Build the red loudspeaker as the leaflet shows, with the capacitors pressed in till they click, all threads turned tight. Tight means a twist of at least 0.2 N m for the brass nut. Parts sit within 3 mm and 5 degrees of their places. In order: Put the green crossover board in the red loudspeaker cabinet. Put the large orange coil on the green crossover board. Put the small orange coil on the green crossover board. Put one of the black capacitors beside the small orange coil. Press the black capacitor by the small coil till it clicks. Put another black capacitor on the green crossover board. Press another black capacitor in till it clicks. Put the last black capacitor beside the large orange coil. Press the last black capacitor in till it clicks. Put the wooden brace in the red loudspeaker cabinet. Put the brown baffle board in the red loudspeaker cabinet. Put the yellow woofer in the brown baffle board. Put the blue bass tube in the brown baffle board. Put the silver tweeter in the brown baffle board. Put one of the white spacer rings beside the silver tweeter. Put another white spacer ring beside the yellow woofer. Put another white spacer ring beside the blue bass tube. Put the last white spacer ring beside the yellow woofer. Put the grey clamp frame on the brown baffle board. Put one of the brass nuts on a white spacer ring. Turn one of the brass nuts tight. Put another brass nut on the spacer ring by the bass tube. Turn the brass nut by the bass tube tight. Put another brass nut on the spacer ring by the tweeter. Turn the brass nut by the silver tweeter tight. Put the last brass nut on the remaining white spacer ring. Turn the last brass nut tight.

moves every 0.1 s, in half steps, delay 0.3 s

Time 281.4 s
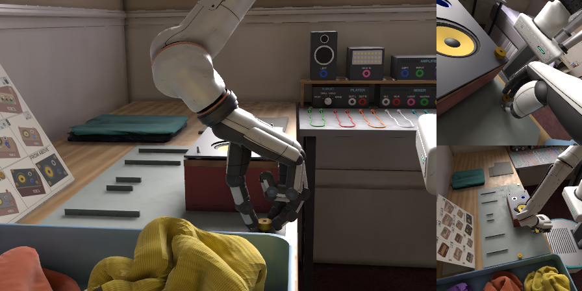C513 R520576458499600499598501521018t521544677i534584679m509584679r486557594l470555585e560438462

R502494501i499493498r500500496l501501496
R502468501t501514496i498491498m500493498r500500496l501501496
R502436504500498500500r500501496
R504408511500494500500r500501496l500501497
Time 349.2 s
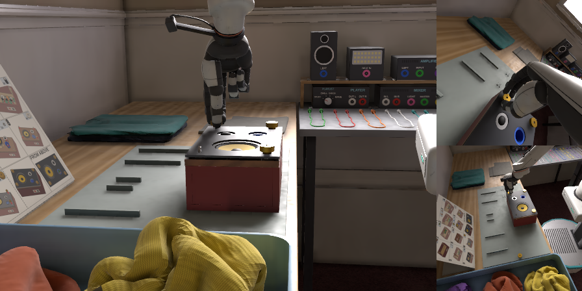C513 R499549543499600500514500599016t522547676i534585678m509584677r485561579l469560572e581422488

R500498500498608499500
R499498502498610499500
R500498503497610500500
R500498503497608500500
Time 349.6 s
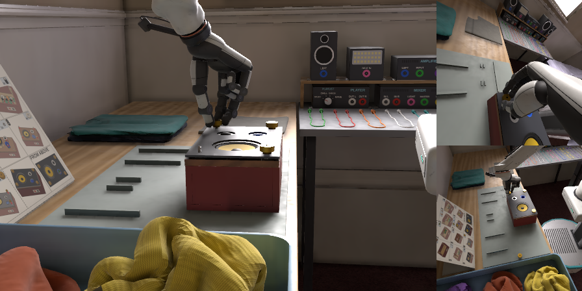C513 R499549543499600501587500550016t522547676i534585678m509584677r485561579l469560572e564435494

R500498503497606500500
R500498503497606500500
R502498504498606503500
R503498502498604503500
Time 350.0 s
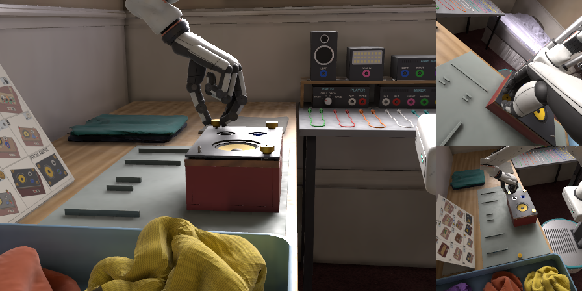C513 R499549544500600501598500479016t521547676i534585678m509584677r485561579l469560572e555449506

R503496502498586503500
R502496504498546503500
hold
R502496501
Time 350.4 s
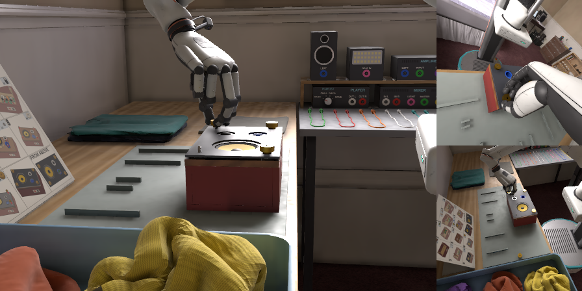C513 R500549544501600501557500418016t521547676i533584678m509584677r485561579l469560572e559451516

R502496501500500503500
hold
hold
R502498501500498500500t501507498i499495499m500497499
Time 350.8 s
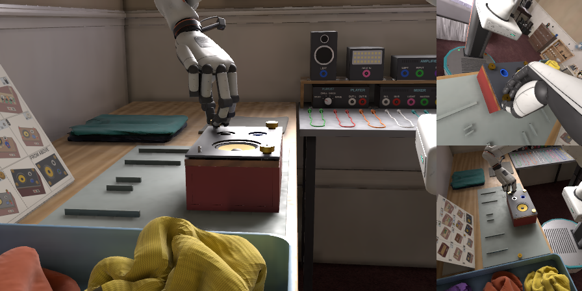C513 R500549544499600500552501415016t521547676i533585678m509584677r485561579l469560572e561450517

R503500500500496500500t500501500i500499500m500499500
R503500500500492500500t500499500i500501500m500501500
R503502500500482500500t500499500i500502500m500502500
R500502500502448501500t500498500i500502500m500502500
R501500498502412501500t500498500i500503500m500502500
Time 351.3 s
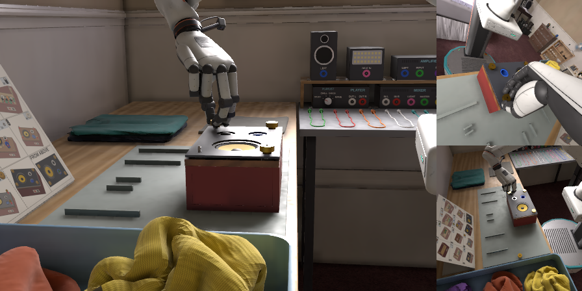C513 R500549544499600500555500417018t521545676i534585678m509585678r485561579l469560572e560450517

R500500497501396498500
R500500497501392498500m500501500
R502498497501396498500i500501500m500502500r500499502l500499502
R502496497504396498500r501499502
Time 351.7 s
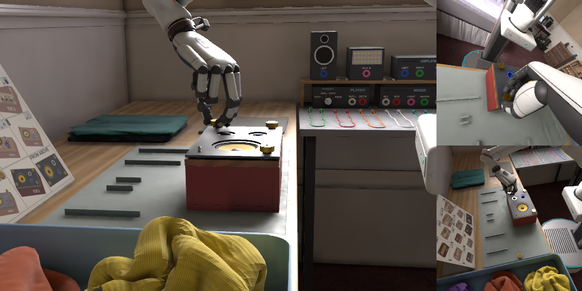C513 R499550544498600499592501460023t521543676i534588678m509588678r485561579l469560572e556451510

R502498497504394498500i500501500r501499502l500499502
R502498497503394500500m500501500r501496505l501497504
R502496497503394500500r500496505l501499504
R502496497502394501500t500499500r499499508l501499503
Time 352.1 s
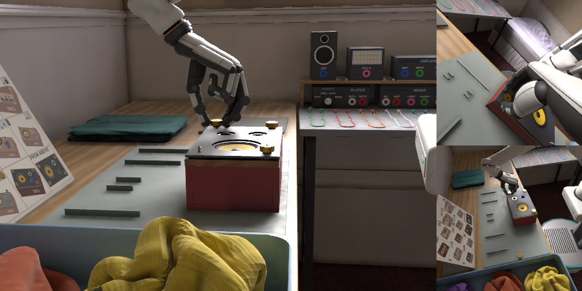C513 R499550544499600499592501538025t521543676i534589678m509590678r486560581l468559574e560440498

R504498498502394501500l502497504
R504498498502394501500r500501505l501497504
R504496498502398501500r500500503l501498504
R504496498500402503500i500501500r500500503
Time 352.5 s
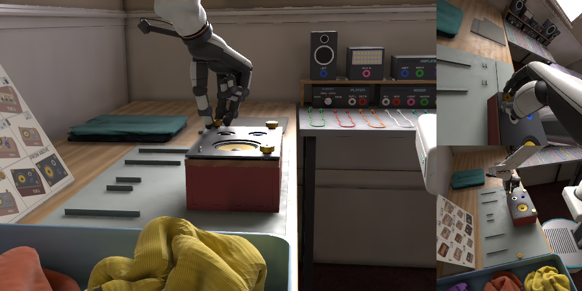C513 R499550543500600499536501593026t521542676i534590678m509590678r486557589l469556579e575426490

R504498498500404503500l500501502
R506498499500406503500
R506498499500430503500l500501502
R504496498499470504500
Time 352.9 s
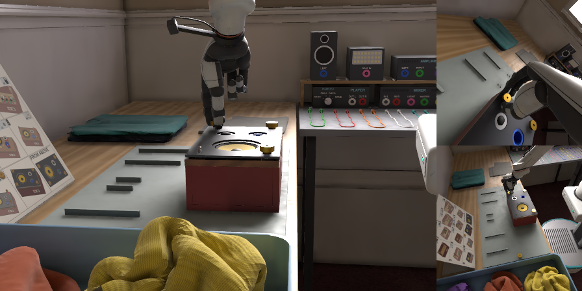C513 R499550543501600500470500595027t521542676i534590678m509590678r486557593l470554582e590417489

hold
hold
hold
Rt501504500i500495500m500495500
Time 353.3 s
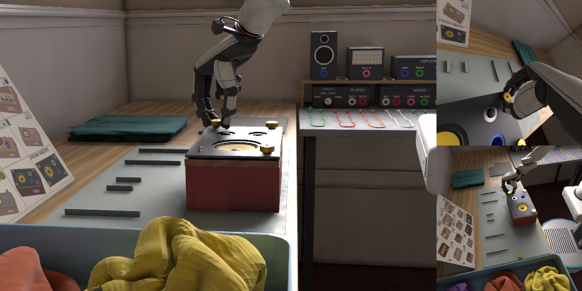C513 R500549543500600501435499576027t521542676i534591678m509590678r486557594l469555585e595415489

R502498501500504500500
R502498501500506500500i500495500
R503500500499506502500t500499500i500499500m500499500
R501500498499508502500t501511497i499494498m499495498r500500498l501500498
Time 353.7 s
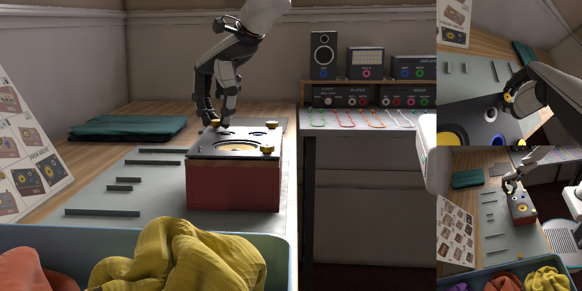C513 R500549543499600500436499577020t521545676i534587678m509586678r486557594l469555585e595415489

R501498498500516500500t502522493i498489496m499490495r500500496l501501496
R501498498500546497500t503527490i497486495m499487494r500500496
R500498500500576500500t503527490i497486495r500500496l501501496
R500498500500592500500r500500496l501501497
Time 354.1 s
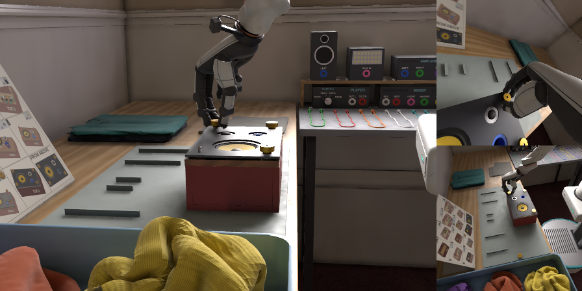C513 R500549543499600500442500581016t521548676i534586678m508584677r486557592l470556583e595416489

R499498502501598498500t503525491r500501496l501501497
R499498502500602497500t503524491i498487495m500491496r500501496l500501497
R500498503500604497500t503523492i498488496m500492497r500501496l500501497
R500498503500604497500t503521493i498489497m500493497r500501496l500501497
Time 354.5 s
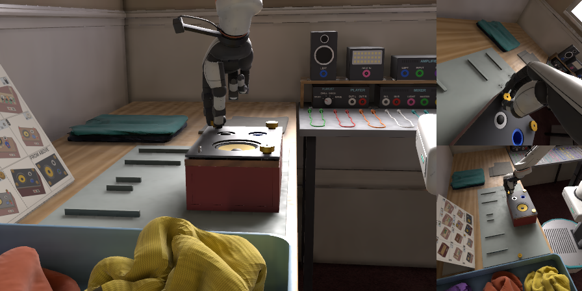C513 R500550543498600500514500599014t521548676i534585678m508583676r486558586l470557578e583420488

R500498503498606499500t502520493i498490497r500501496l500501497
R502498504498606499500m500493497l500501497
R502498504498606499500t502518494i498491496m500494497r499502498
R502498504497604500500t502517495i498492497r499502498
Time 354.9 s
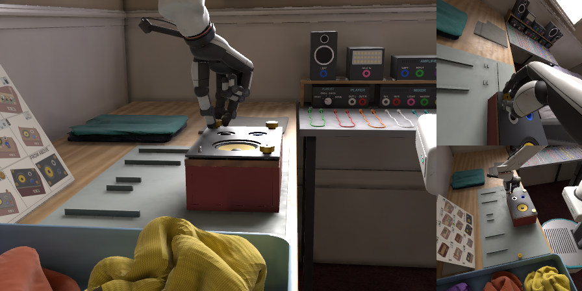C513 R499550543499600501574500567015t521548676i534585678m508583677r486559582l470558574e566433493

R502498504497606500500t502516495m500495498
R504498505497606500500t503518494i498491497r500501499
R505498504497604500500t503519494m500494497
R505498504499604502500t503521493i498489497m500492497
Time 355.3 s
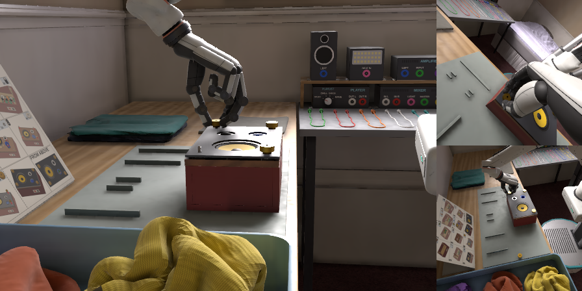C513 R499550543500600501598501483015t521548676i534585677m508583677r486560580l469559572e556447504

R505498504498606503500t503522493i498488497m500491497
R505498504498578503500
R506498502498534503500
R504498501t504519494i498491497m500493497
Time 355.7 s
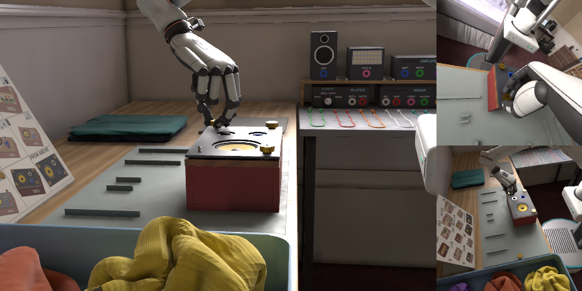C513 R499550544500600501558501419014t520548676i534585678m509584677r486561579l469559572e558452515

Rt504517495i498493497m500494497
Rt504514496i498494498m500496498
Rt502507498i499497499m500498499
R503498502499496502500t499500500i500499500m500499500
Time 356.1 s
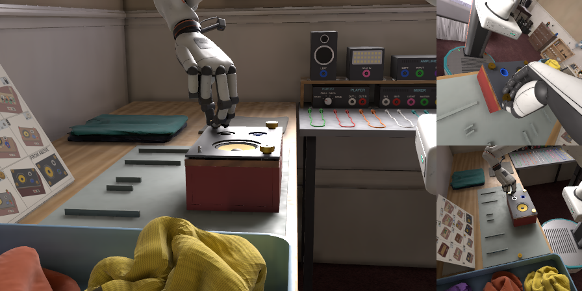C513 R499550544500600501552501415015t520547676i534584678m509583677r486561579l469559572e560450517

R503498502499492502500t499499500i500501500m500501500
R503498502500490500500t500499500i500501500m500502500
R503498502502464501500t500498500i500502500m500502500
R502500501502424501500t500497500i500503500m500503500
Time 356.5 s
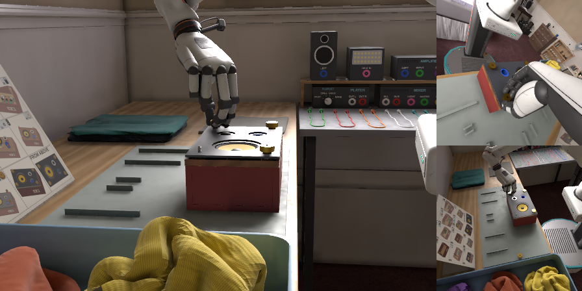C513 R500550544499600500555500416018t520546676i534586678m509584678r486561579l469559572e560450517

R500500497501400498500
R500500497501394498500t500500499m500501499
R501498498501394498500t500501500r500500501l500500501
R501498498503394500500t501500500i500501500m500502500r500496504l500499502
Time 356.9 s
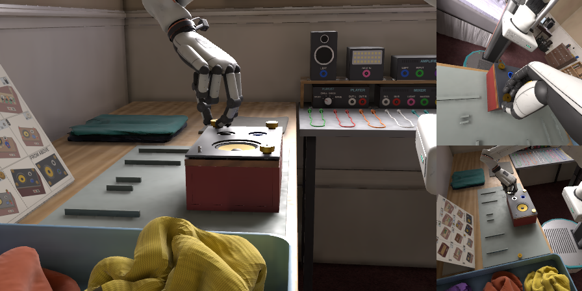C513 R500550544498600499588501452024t520543676i534589678m509588678r486561579l469559572e556451511

R502498497503392500500t501499501r500497509l501497508
R502496497503392500500
R502496497503394500500r500500505l500499503
R502496497503394500500i499501500r500500503l500500502
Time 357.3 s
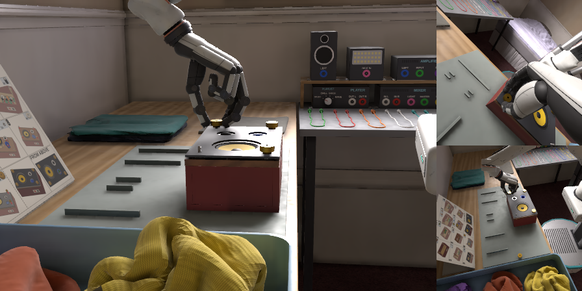C513 R499550544499600499592502540026t520543676i534590678m509590677r486557586l469557577e559441499

R504496498503396500500r500500503l501499503
R504498498502394501500t501500500r500500503
R504498498500396503500r500500503l501500502
R504496498500402503500l500500502
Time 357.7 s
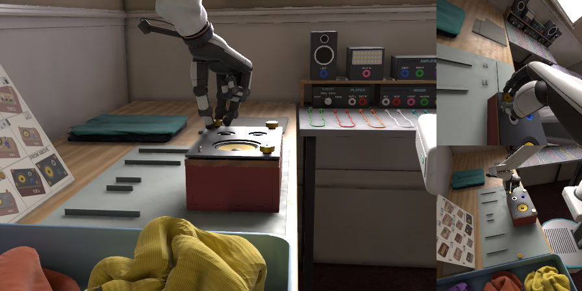C513 R499550544500600499544501590027t521542677i534591678m509590677r486557590l469556581e573427490

R504496498500404503500l500500502
R506498499500404503500r500500501
R506498499499418504500
R504496498499454504500
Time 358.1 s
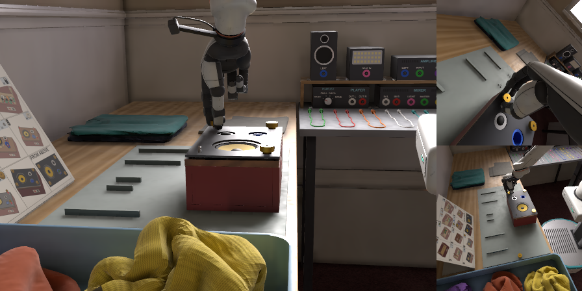C513 R499550543501600500468500595027t521542677i533591678m509590677r486557593l470555584e589418489

hold
hold
hold
R502500501t500504500i500496500m500497501
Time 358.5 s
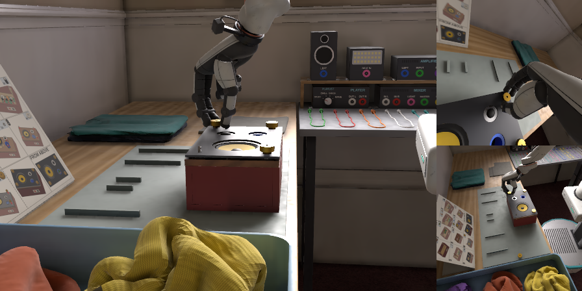C513 R500549543500600500435500576027t521542677i533591678m509590677r486557594l470555584e595415490

R502500501500502500500t500505500i500495500m500496501
R502500501500504500500i500495500m500496500
R501498498500506500500t500506499i500497499m500498499r500500499
R501498498500510500500t501515495i499493497m500495497r500500496l501501497
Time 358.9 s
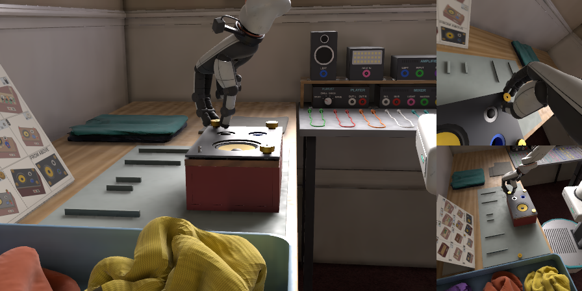C513 R500549543500600500436500577020t521545677i534588678m509587678r486557594l470555584e595415490

R501500498500518500500t502517494i498492497m500494497l501501496
R500498500500546500500r500500496
R499498502500576500500t503518494i498490497m500493497r500500496l501501496
R500498500500592500500t503523492i498487496m500492496r500500496
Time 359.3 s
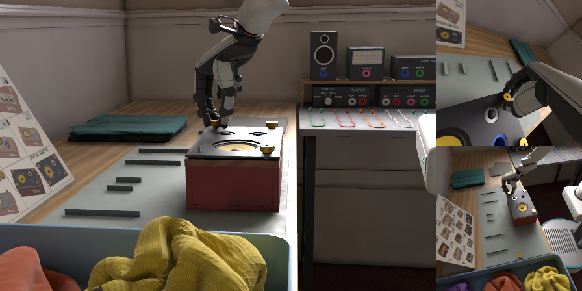C513 R500550543500600500443500582016t521548676i534587678m509585677r486557591l470556582e594416489

R500498500501598498500t504528490i498486495m499491496r500501496l500501497
R499498502500600497500t504529489i498486495m499490496r500501496l500501497
R499498502500604497500t504530489i497485495m499490496r499501496l500501497
R500498503498606499500t505529489i497486495r499501496l500501497
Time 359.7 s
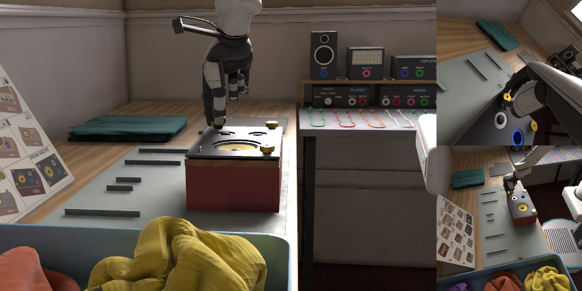C513 R500550543498600500503500600015t521548676i534586677m509583676r486558586l470557578e583421488

R500498503498606499500t505527490m500491496r499501497l500501497
R502498504498606499500t504525491i498487496m500492497r500502497
R501498506498606499500t504524492i498488496m500493497
R501498506498606499500t504522492i498489496r500502499
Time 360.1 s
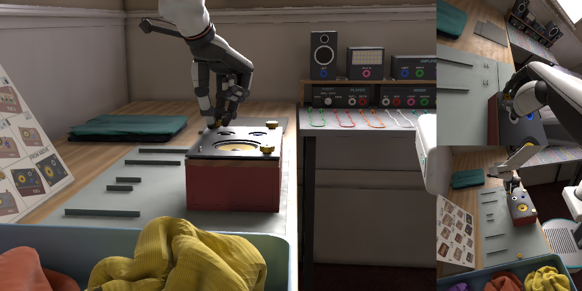C513 R499550543498600501574501567014t521548676i533586677m508583676r486559581l469559574e566433493

R502498504497606500500t504521493m500494497
R504498505497606500500t504519494i498490497m501494498
R504498505496606502500
R505498504498606503500
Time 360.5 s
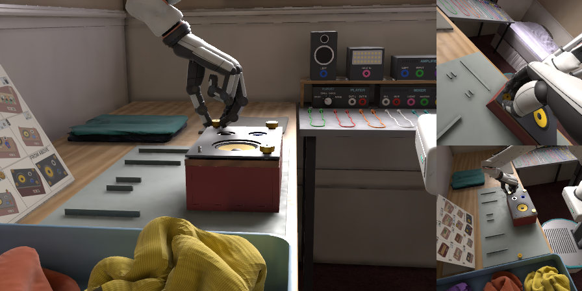C513 R499550543500600501599501483015t521548676i534586677m508583676r486561580l469559572e556447504

R506498505499604502500
R505498504499578502500t503518494i498491497m499495497
R505498504498536503500t504517495m499495498
Rt504516495i498492497
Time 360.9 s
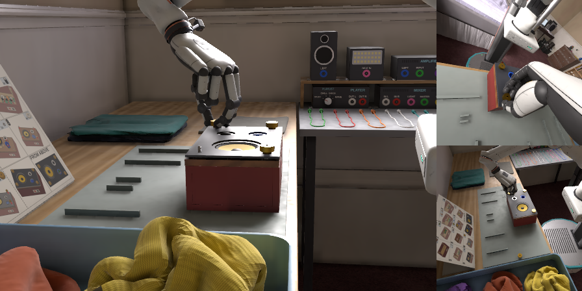C513 R499550544501600502565501424015t521548676i534585678m509584677r486561580l469559572e558452515

Rt504518495i498491497
Rt504517495
R504498501499498502500t502508498i499496499m500498499
R504498501499496502500t500499500i501500500m500500499
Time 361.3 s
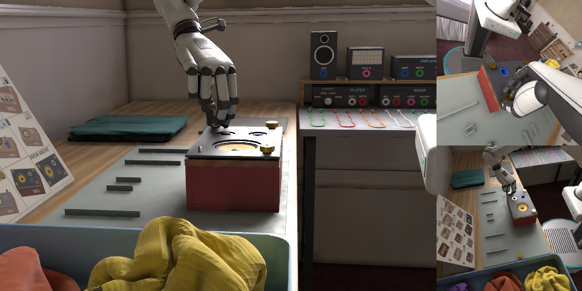C513 R499550544500600501552501415015t521548676i533586678m508584677r486561580l469559572e560451517

R503498502500492500500i500501500m500501500
R503496502502488501500t500499500i500502500m500502500
R502498501502462501500t500498500i500502500m500502500
R503498500500424500500i500502500m500502500
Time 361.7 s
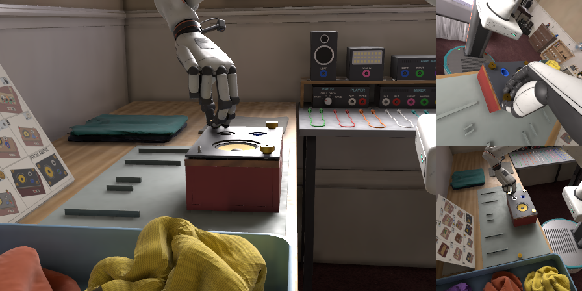C513 R500550544499600500555500416018t520546676i534587678m508585677r486561580l469559572e560451517

R500500497500402500500
R500500497501394498500
R500498497501392498500
R500498497503394500500t501499500m500501500r500499502l500499502
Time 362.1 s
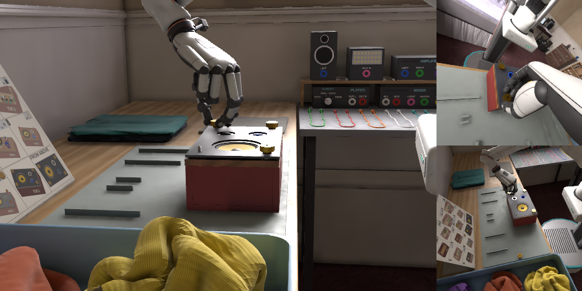C513 R499550544498600499588502452023t520544676i534589678m508588677r486561580l469559572e556451511

R502498497503394500500m501502500r500498506l501497504
R504496498504394498500r500498506
R504496498503394500500t500499500i500501500m501501501r500499506l501497504
R502498497503392500500r500498504l500500502
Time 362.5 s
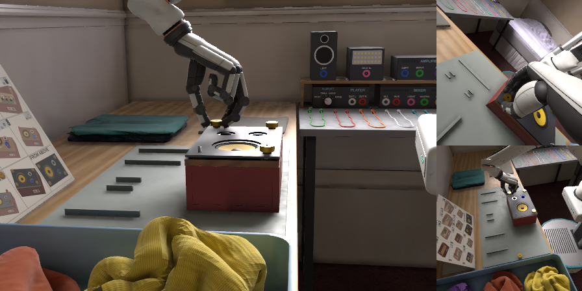C513 R499550544498600499595502530024t521544676i534589678m508589677r486559582l469558574e559441499

R504498498503394500500r500500503l500500502
R504496498502394501500r500500503l501500502
R504496498500396503500r500500503l501500502
R504498498500400503500l501500502
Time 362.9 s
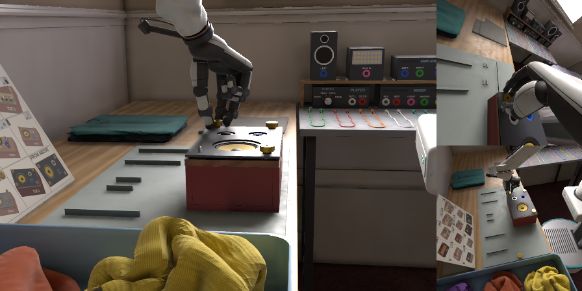C513 R499550544500600499544500590026t521543676i534590678m509590678r486557589l469556578e572427490

R504498498500404503500m500501500l500500502
R504498498500408503500r500500501l500500502
R506496499500418503500t501500500l500500502
R506496499500450503500r500500501l500500502
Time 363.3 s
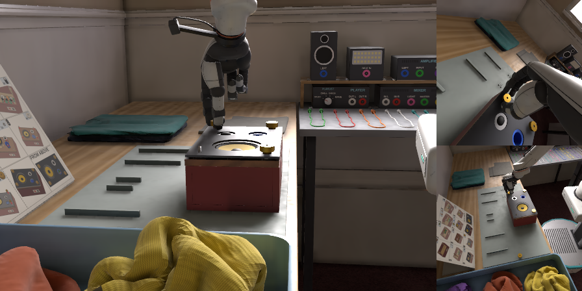C513 R499550543501600500461500592026t521542676i534590678m509590678r486557592l470555581e589418489

Rr500500501l500500502
hold
Rr500500501
Rt500502500i500497500m500497500
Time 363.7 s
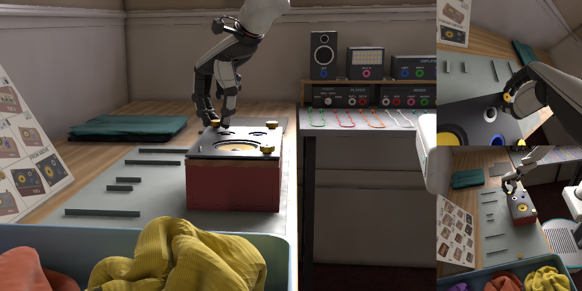C513 R500549543500600501434499576027t521542676i534590678m509591678r486557593l469555584e595415490

R500500500500502500500t500504500i500496500m500495500
R500500500498504499500i500495500m500495500
R503500500498504499500t500503500
R503498500499506502500t500508498i499496499m500496498r500500499
R501498498500510503500t502522493i498490496m499490495r500500496l501501497
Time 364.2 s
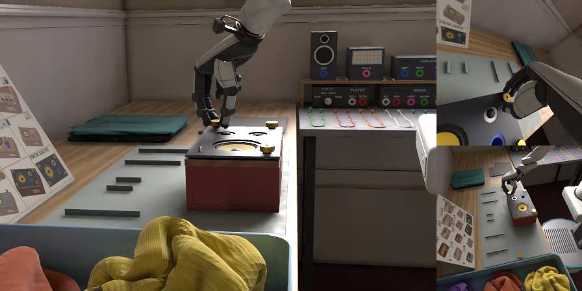C513 R500550543500600500436500576021t522545676i534587678m509587678r486557593l469555584e595416490

R501500498500520500500t503531488i497485494m499486493l501501496
R500498500501550498500t503524492i498488496m499490496r500500496
R500498500500582500500i498488496m500490496r500500496l501501496
R500498500500596500500t503525491i498487496m500490496r499500496
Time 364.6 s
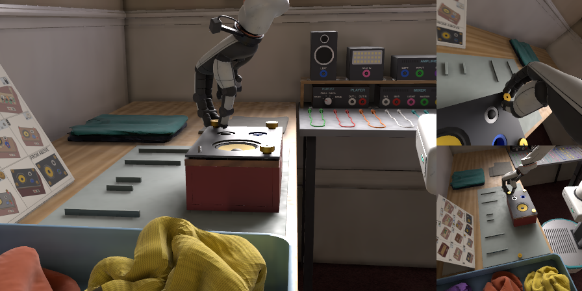C513 R500550543499600500441500581015t521548676i534586678m509584677r486557591l470556582e594416489

R499498502501600498500r499501496l501501497
R499498502500602497500t503523492i498488496m500491496r500501496l500501497
R499498502500604497500t503521493i498490497m500492497r500501496l500501497
R499498502500604497500t503519494i498491497m500493497r500501496l500501497
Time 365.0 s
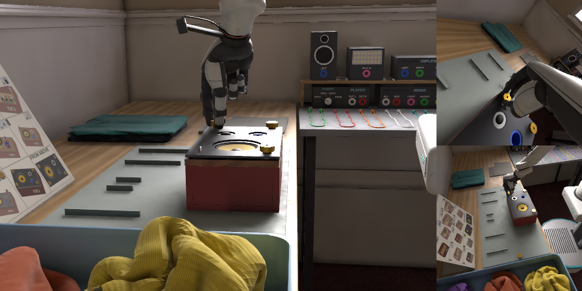C513 R500550543498600500508500600014t521548676i534585677m509583677r486557586l470557578e582421488

R498498503498604499500t503518494i498492497l500501497
R499500504498604499500t503516495m499494497r499502498
R499500504498606499500t503515496i498493498m499494498r499502498
R501498506497606500500m500495498l500500499
